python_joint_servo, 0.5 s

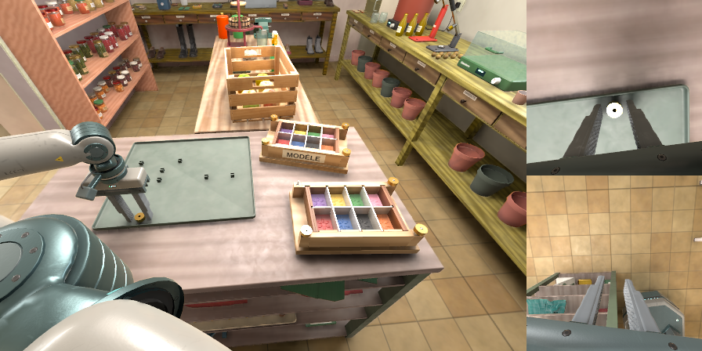R joints 95 39 -89 63 -88 95 -94, 746 -371 1002, 0 0 -100, -88 -48 0, 35. L joints 92 115 -106 133 -101 80 -120, 243 561 862, 0 0 -100, -65 76 0, 43. Torso joints 685. Base. Head 34 45. Camera 121 47 1413, 59 40 -71, 56 -83 0
right.servo_j([1.657, 0.676, -1.559, 1.099, -1.537, 1.655, -1.644])
right.gripper.move(0.035)
left.servo_j([1.597, 2.002, -1.854, 2.329, -1.760, 1.393, -2.091])
left.gripper.move(0.043)
torso.move(0.685)
base.move(0.000, 0.000, 0.000)
head.move(0.599, 0.780)

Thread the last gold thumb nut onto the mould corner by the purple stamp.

left.servo_j([1.594, 1.999, -1.863, 2.325, -1.766, 1.382, -2.091])
left.gripper.move(0.003)
